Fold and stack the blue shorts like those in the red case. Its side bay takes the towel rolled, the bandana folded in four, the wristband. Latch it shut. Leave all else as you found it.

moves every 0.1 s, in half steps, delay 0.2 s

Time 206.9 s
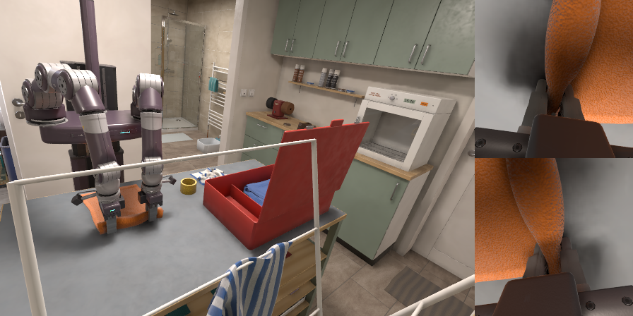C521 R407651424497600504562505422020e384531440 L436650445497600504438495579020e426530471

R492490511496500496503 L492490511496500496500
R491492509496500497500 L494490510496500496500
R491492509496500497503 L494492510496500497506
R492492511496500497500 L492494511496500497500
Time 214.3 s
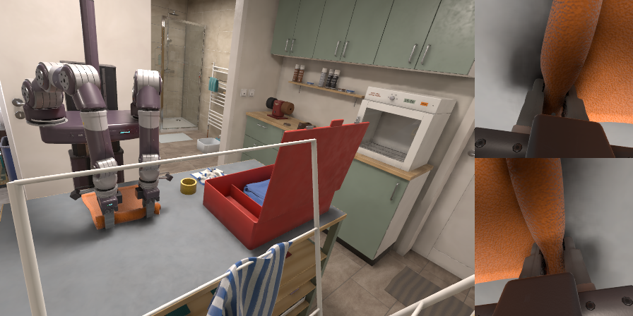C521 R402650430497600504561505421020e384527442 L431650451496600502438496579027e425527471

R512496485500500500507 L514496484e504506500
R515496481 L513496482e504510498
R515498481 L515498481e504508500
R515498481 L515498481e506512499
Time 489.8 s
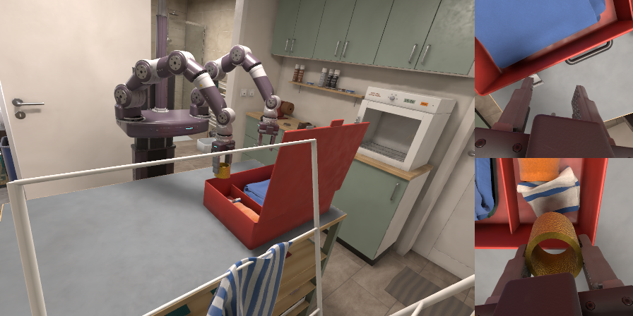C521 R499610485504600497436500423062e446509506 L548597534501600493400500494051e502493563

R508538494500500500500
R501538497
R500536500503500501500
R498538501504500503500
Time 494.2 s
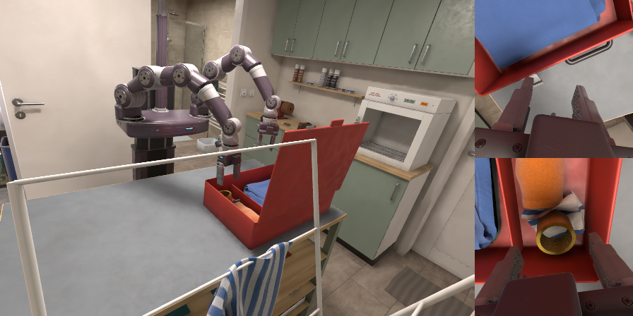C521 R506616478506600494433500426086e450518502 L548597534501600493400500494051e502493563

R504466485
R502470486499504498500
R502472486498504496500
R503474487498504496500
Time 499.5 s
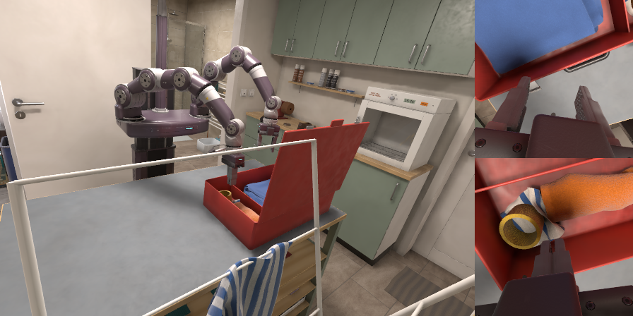C521 R509616472508599490559487420005e451521500 L548597529501600491400500490060e503494561

R471474496 L496500466495492498504
R470482493 L496500466495492498500
R469488491501500502500 L495502464495492498505
R465492493 L495502462495492498500
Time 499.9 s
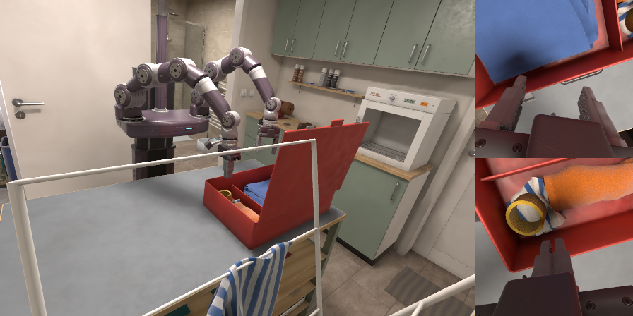C521 R504609471508599490559487420005e447513501 L548597522502599488401500484069e503495559

R462492492503500501500 L494502461495490498505
R461492488504500503500 L494502461495490498500
R458492488 L493502459495490498500
R455492487 L493504459495490498500
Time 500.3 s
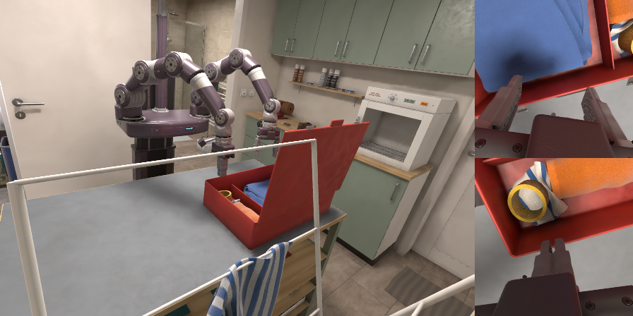C521 R498607470507599491559488420005e443509500 L547598514504599484403501478079e502496555

R454492485501502502500 L490504458495490498504
R453494486 L489502456495492498500
R452496484503500501500 L488502454495492498500
R452496484503500501500e483480484 L486504454496490497500e498510487
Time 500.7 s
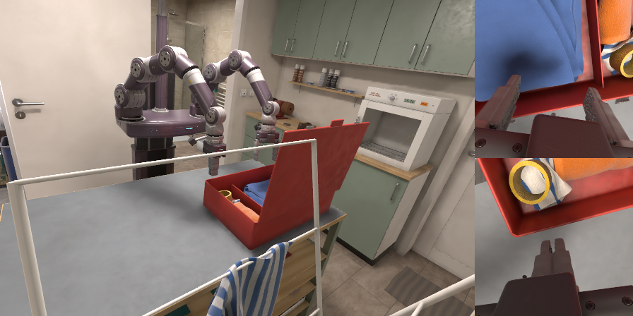C521 R489606467506600492559490420005e438505498 L546599505506598481405501470083e502499551

R451496482502500504500 L485504452496490497503
R451496482 L483506453496490497500
R452496484501500502500 L483508453495490498500
R452496484 L483506453495490498500
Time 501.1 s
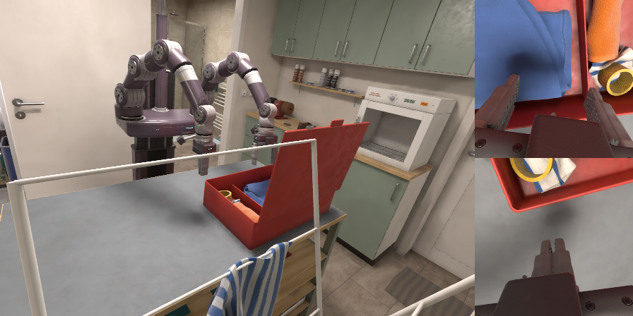C521 R479605463505600494558492419005e434500495 L544600495509597479407501464086e500501546

R453498483501500502500 L480504452495490498503
R456498484 L481506454496490497500
R459498485501500502500 L483508453496492497500
R462498486 L482510455495492498500
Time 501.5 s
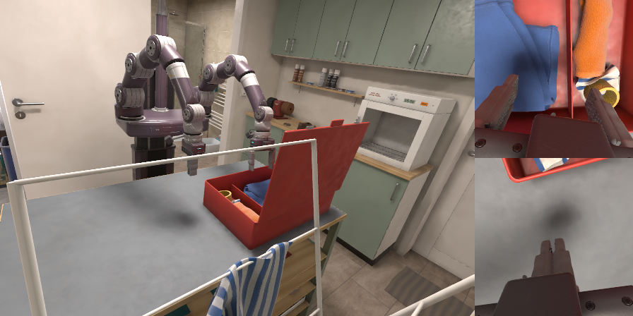C521 R469605460504600495559493419005e429498493 L540602485512597477410501457089e498504540

R465498488501500502500 L484508459495490498503
R479498493 L485510461496490497500
L486510462496492497500
R498498501 L489512465495492498500
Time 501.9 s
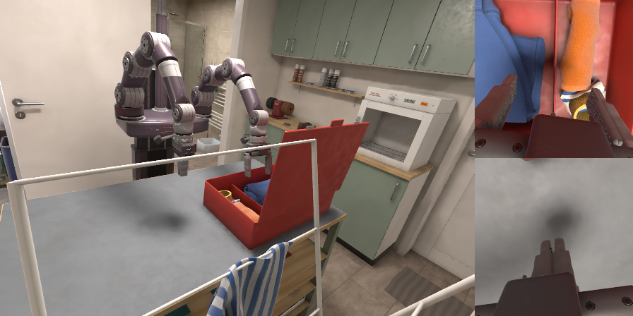C521 R461605456504600496559494419005e424496491 L536605475515596475413500450092e496508535

L490514467495492498500
L492514471496492497500
L491514473499492498500
L493518477499494498500
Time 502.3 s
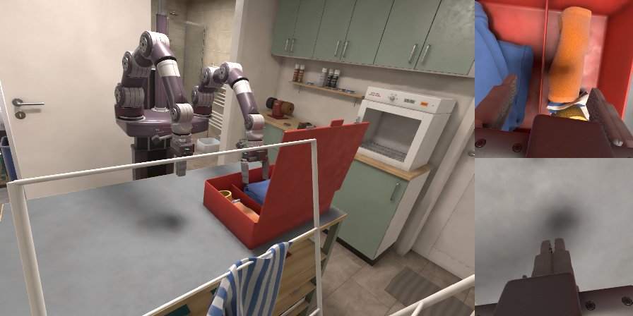C521 R460605456503600496559495419005e424496491 L534608466518595474417500445092e494513530

L494524479498496496500
L495530480
L494532483499498498500
L496532484499496498500
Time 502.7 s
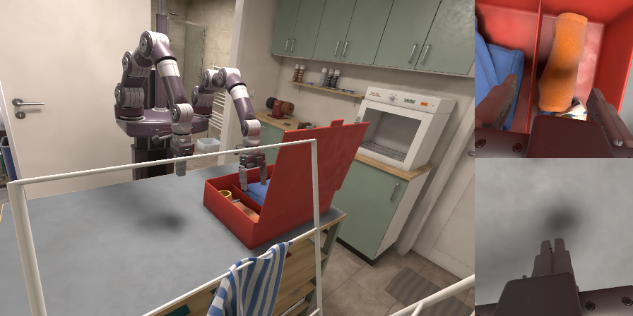C521 R460605456503600496559495419005e424496491 L533612461520594474419501441092e493518526

L496534484499496498500
L495534487501498497500
L496532488501498497500
L497530490499498498500
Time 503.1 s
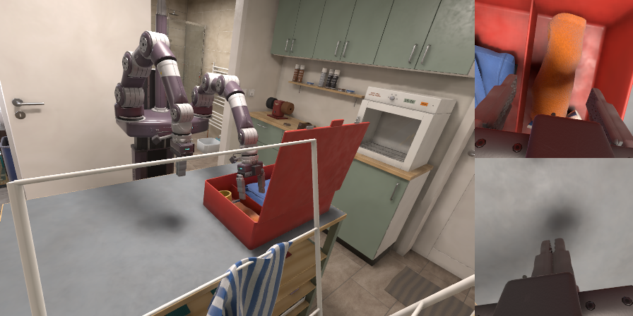C521 R460605456503600496559495419005e424496491 L532620457522594475421502439092e493526522

L497528490499498498500
L497516495499498498500
hold
hold
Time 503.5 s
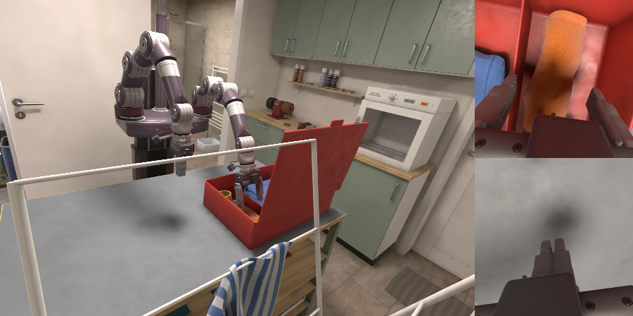C521 R460605456503600496559495419005e424496491 L531627454523594475422503438092e492533519

L499498503
hold
hold
hold
R501500502 L500498504
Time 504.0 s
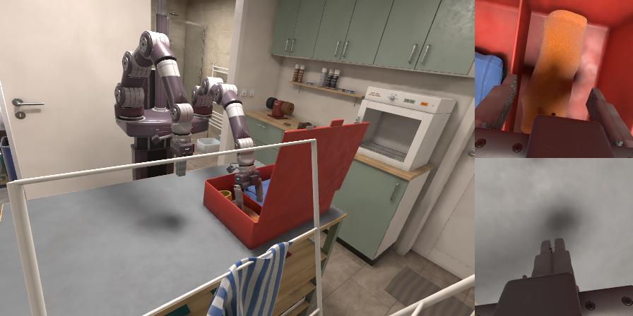C521 R460605456503600496559495419005e424496491 L531628454524594475422503437092e492534519

hold
R499498503
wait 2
Re496508502 L500506500
L500518500
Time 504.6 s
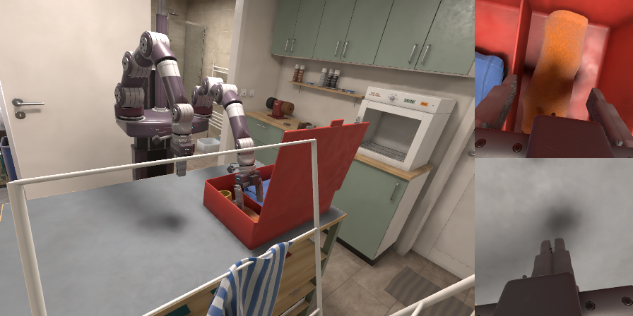C521 R460605456503600496559495419005e424496491 L531628454524594475422503437092e492534519

L501526502
L500526500
L499532503
L498532501
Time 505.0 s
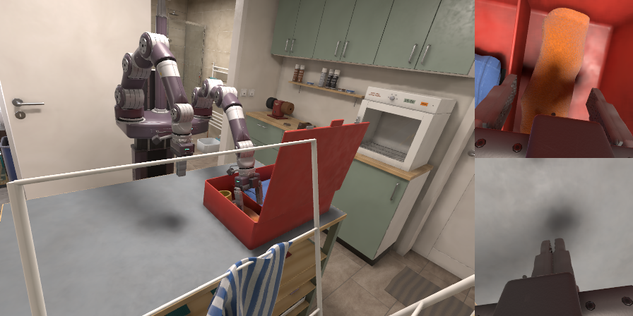C521 R460605456503600496559495419005e424497492 L532631454524594475422503437092e492537519

L500532500
L500534500
L501534502
L499530503
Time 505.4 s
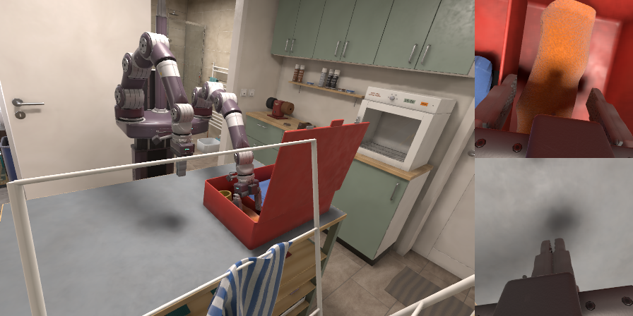C521 R460605456503600496559495419005e424497492 L532639453524594475422503437092e493544518

L499526503
L500520500500500500497
L500510500498500501500
L498502501498500501497
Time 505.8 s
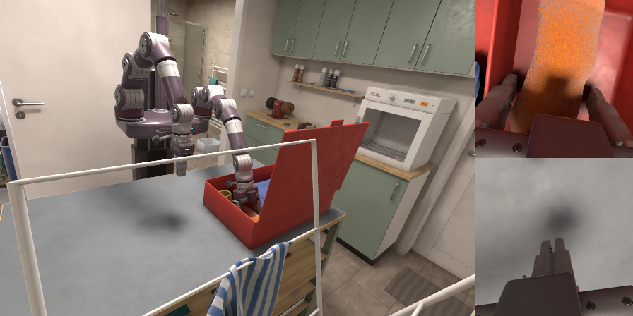C521 R460605456503600496559495419005e424497492 L532646453524594476422504437092e493550518

L499498503
L499496503498502501497
hold
L499498503498500501497
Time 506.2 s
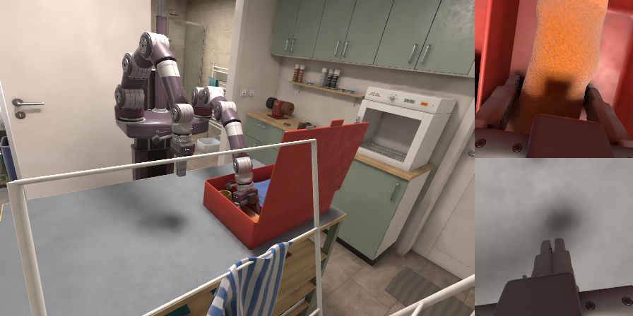C521 R460605456503600496559495419005e424497492 L532647453523594475422503437085e493552518

L498498501
L500498500500500500497
hold
L499498503498500501497
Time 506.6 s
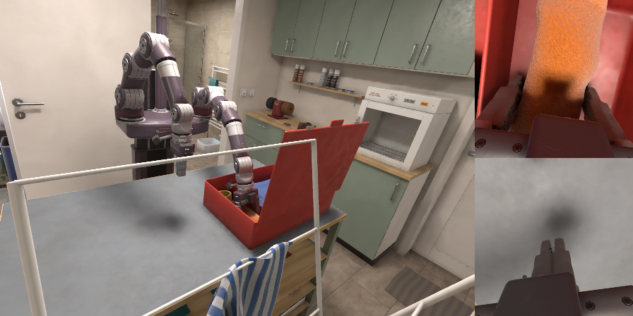C521 R460605456503600496559495419005e424497492 L532647453523594474422502438079e494551518

L499496503
L499496503498500501497
hold
L498498501501502502497
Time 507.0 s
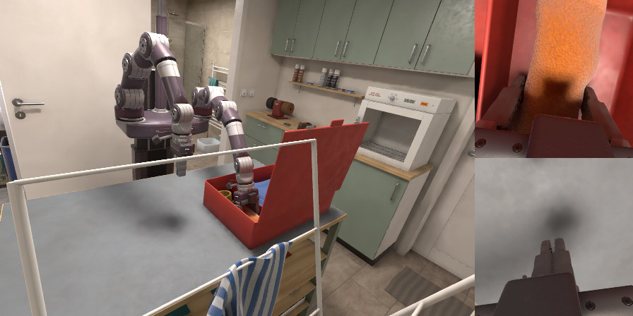C521 R460605456503600496559495419005e424497492 L532647453522594473422501438073e494551518

hold
L499498503500500500497
hold
L498498501498500501497
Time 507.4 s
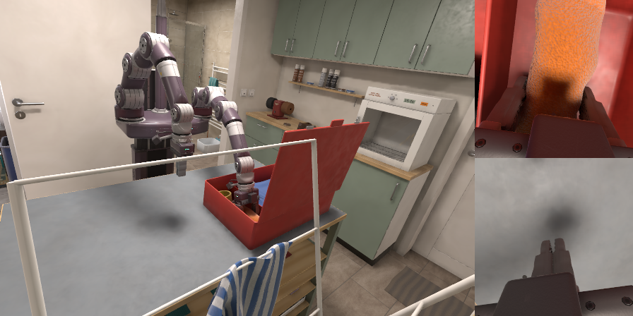C521 R460605456503600496559495419005e424497492 L532647453521594474421500439067e494552518

L498498501
L499498503500500500497
hold
L498498501499500498497
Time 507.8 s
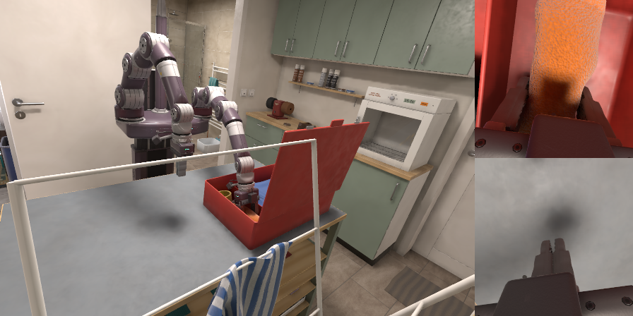C521 R460605456503600496559495419005e424497492 L532647453521594473421500438061e494551518

hold
L499498503500500500497
hold
L499498503500500500497
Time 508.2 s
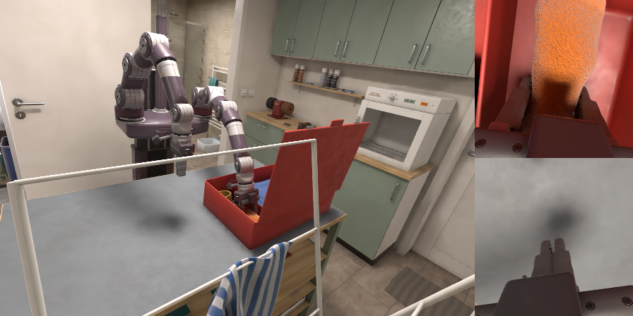C521 R460605456503600496559495419005e424497492 L532647452521594473421500438056e494551518

L499496503500500500490
hold
L498498501500500500497
hold
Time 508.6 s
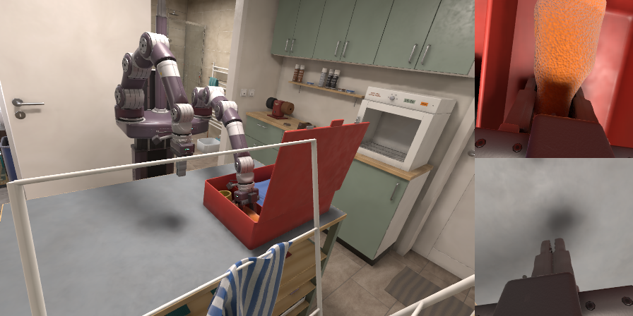C521 R460605456503600496559495419005e424497492 L532647453521594473421500438043e494551518

hold
hold
L499498503500500500490
hold
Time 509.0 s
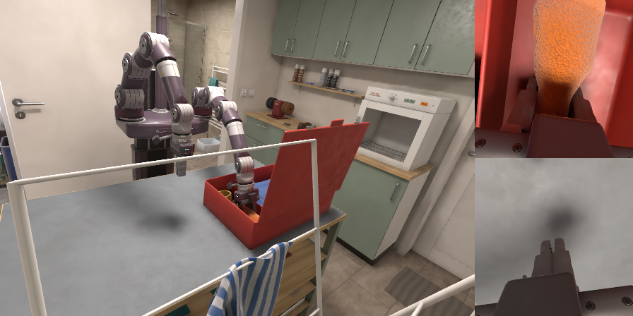C521 R460605456503600496559495419005e424497492 L532647452521594473421500438040e494551518

L501498502
hold
L499498503500500500492
hold
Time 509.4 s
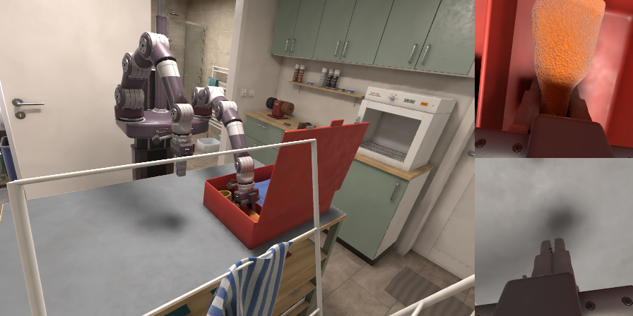C521 R460605456503600496559495419005e424497492 L532647452521594473421500439032e494552518

hold
hold
L498496501500500500494
hold
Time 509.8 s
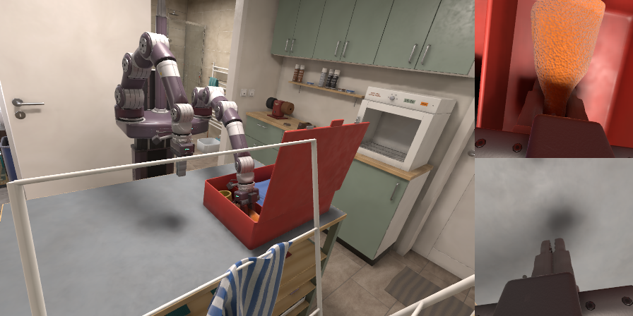C521 R460605456503600496559495419005e424497492 L532647452521594473421500439026e494552518

L501498502
hold
hold
hold
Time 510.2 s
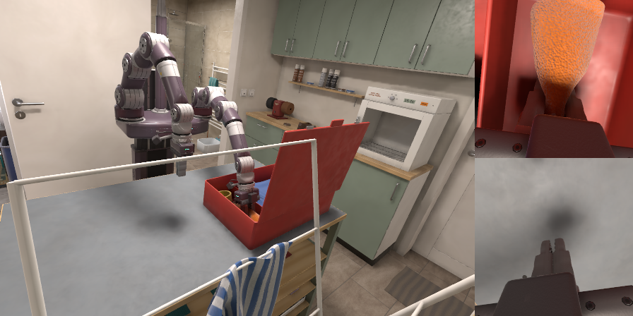C521 R460605456503600496559495419005e424497492 L533647452521594473421500439023e494552518

L502490499
L505482497
L506476499
L504474503
R499498503 L501470502
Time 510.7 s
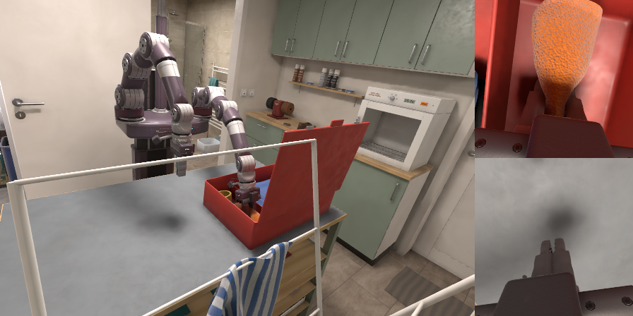C521 R460605456503600496559495419005e424497492 L533645452521594473421500439023e495551518

L499466503
L499464503
L499462503
L499462503
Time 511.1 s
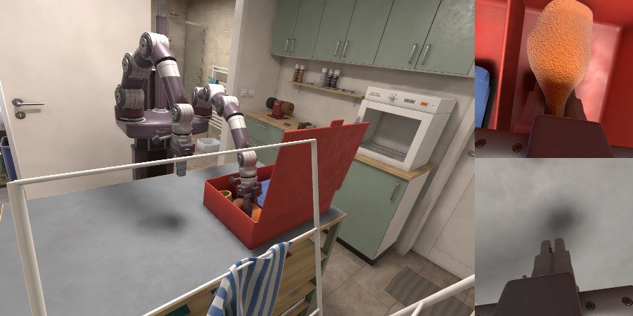C521 R460605456503600496559495419005e424497492 L534638452521594473421500439023e495546518

L499462503
L500462504
L501460506
L502462508
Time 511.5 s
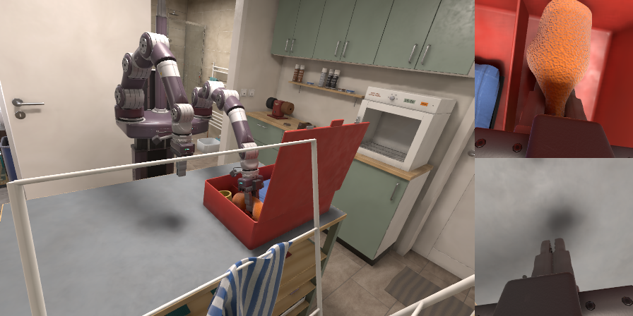C521 R460605456503600496559495419005e424497492 L534631452521594473421500439023e494540519

L500462509
L500466509
L500466509
L501470511
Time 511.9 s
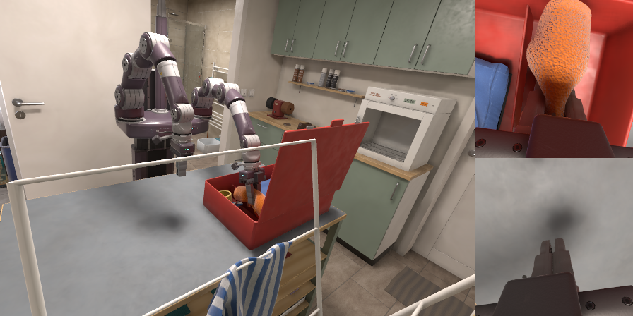C521 R460605456503600496559495419005e424497492 L535623453521594473421500439023e494533521

L501472511
L500476509
L500480509
L499486507
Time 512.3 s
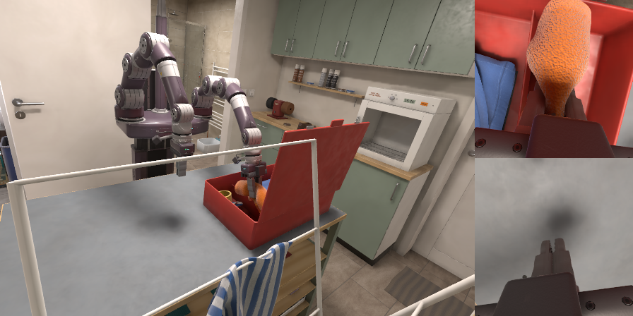C521 R460605456503600496559495419005e424497492 L535617455521594473421500439023e494527523

hold
hold
hold
hold
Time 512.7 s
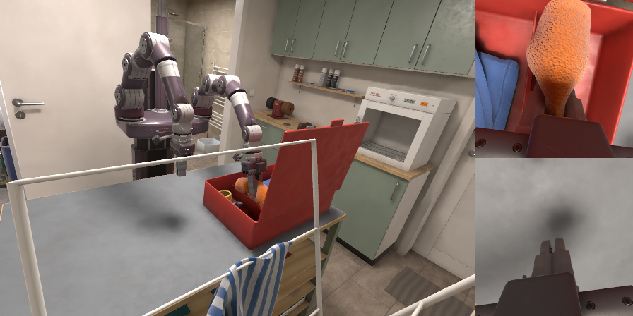C521 R460605456503600496559495419005e424497492 L535615456521594473421500439023e494525523

hold
hold
hold
hold
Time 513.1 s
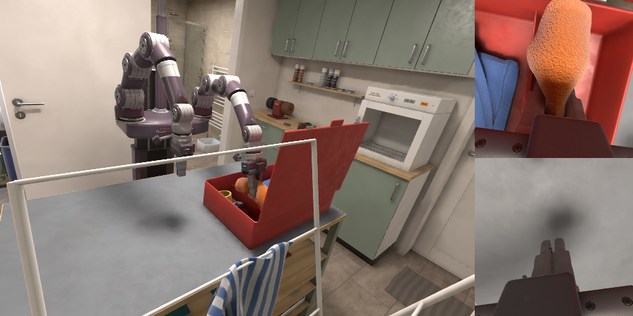C521 R460605456503600496559495419005e424497492 L535615456521594473421500439023e494525523

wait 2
L506496508
L514492515
L517488521
L518488522
L522488525
R501498502 L524488526
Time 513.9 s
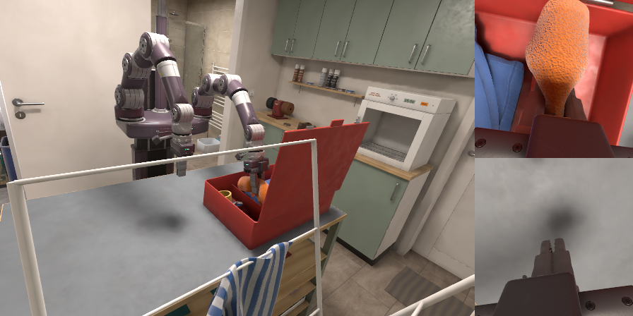C521 R460605456503600496559495419005e424497492 L538614458521594473421500439023e495524525

R510498506 L525488528
R520498512 L528488529
R525498514 L529488530
R528500515 L530490534
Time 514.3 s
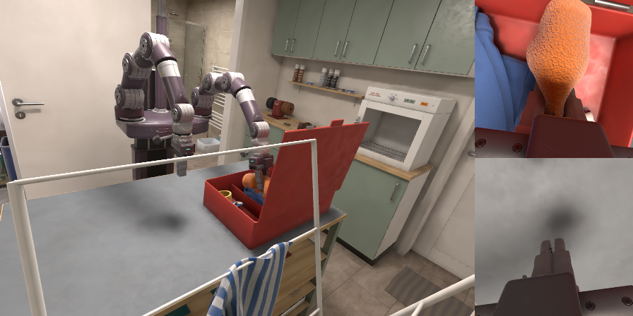C521 R461605456503600496559495419005e424497492 L543612463521594473421500439023e498521528

R530500516499500498500 L532492533
R533500517 L532494533
R535500516 L532494533
R535500516 L533494535
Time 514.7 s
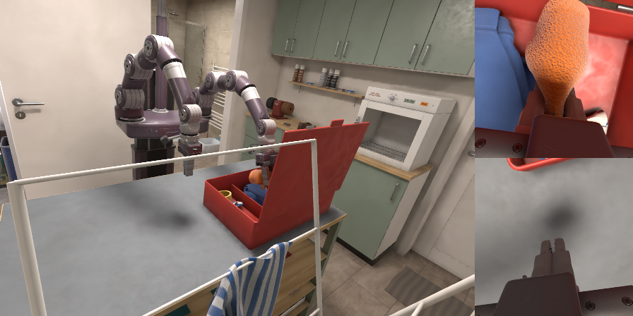C521 R468605459503600495559494419005e428498493 L550610470521594473421500439023e502519532

R538500517499500498500 L535496534
R539502519 L533496535
R539502519499500498500 L533496535
R536502518 L533494535
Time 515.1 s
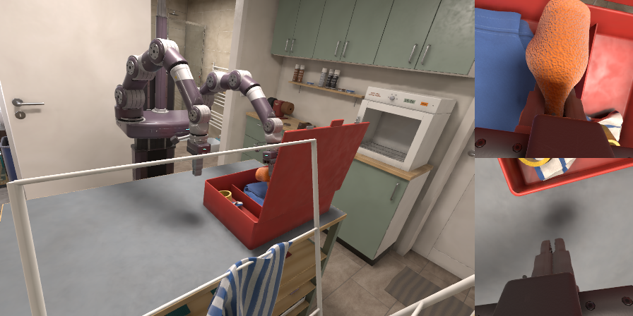C521 R476606462504600495559494419005e432501495 L558610476521594473421500439023e506519536

R536502518499500498500 L531496531
R538504517 L531496531
R539504516 L530496529
R537506515499500498500 L530496528
